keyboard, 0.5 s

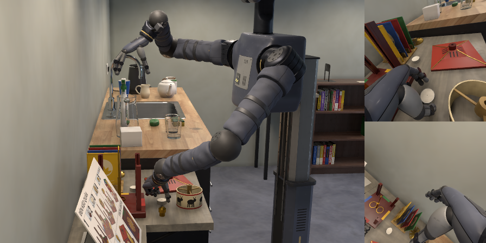R -188 235 1793, 0 100 0, -97 0 -26, 96, tips 15 -12 123, 21 106 124, 4 106 125, -13 107 122, -28 104 102. L -69 704 1694, 24 91 33, 68 9 -73, 52, tips 15 -13 124, 24 -80 125, 6 -81 125, -10 -40 66, -22 -39 60. Base. Camera 735, 0 23 97, 100 -1 0

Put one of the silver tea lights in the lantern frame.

L> a1 f10 x23 thumb 0 -17 -2 index -1 12 -1 middle 0 11 -1 ring 0 0 -3 little 0 0 -2
